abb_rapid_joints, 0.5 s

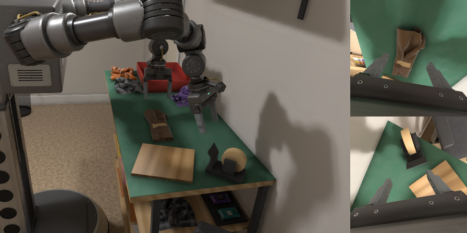R joints 113 33 -125 102 -67 -6 24, 596 -325 156, 30 -19 -94, -73 -67 -10, 82. L joints 99 12 -106 99 -63 7 87, 501 27 112, 0 -21 -98, 100 -3 0, 90. Torso joints 675. Base. Camera 211 -1134 608, 28 85 -44, 96 -27 8
T_ROB_R: MoveAbsJ [113.1,33.0,-125.2,101.5,-67.3,-5.8,24.0], vmax, fine, tool0;
T_ROB_R: g_MoveTo 82.2;
T_ROB_L: MoveAbsJ [98.5,11.5,-105.7,98.8,-62.9,6.9,86.8], vmax, fine, tool0;
T_ROB_L: g_MoveTo 90.5;
Set_torso [675.2];
Set_base [0.0,0.0,0.0];

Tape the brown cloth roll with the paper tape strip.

T_ROB_R: MoveAbsJ [109.6,34.9,-125.2,92.4,-67.8,-9.6,5.3], vmax, fine, tool0;
T_ROB_R: g_MoveTo 85.2;
T_ROB_L: MoveAbsJ [98.4,11.6,-105.7,98.9,-62.8,6.7,86.8], vmax, fine, tool0;
Set_torso [676.1];
